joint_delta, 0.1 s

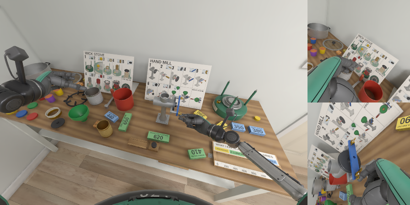R joints -10 46 -19 108 96 -19 55, 439 -138 177, 25 97 -1, 81 -22 -54, 20, tips 15 24 124, 14 74 125, 7 44 75, -10 40 66, -21 39 60. L joints -16 53 20 134 37 -56 94, 470 301 367, 58 -58 -57, -71 -70 -1, 96, tips 15 12 123, 21 -106 124, 4 -106 125, -13 -107 122, -28 -104 102. Torso joints 446. Base. Head 0 46. Camera 83 -1 647, 70 0 -72, 0 -100 0

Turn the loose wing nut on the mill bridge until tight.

R471461544482557477393497t500495500i504486497m500500500r500500500l500499500 L496498503502500501499500m500500500 B500500500
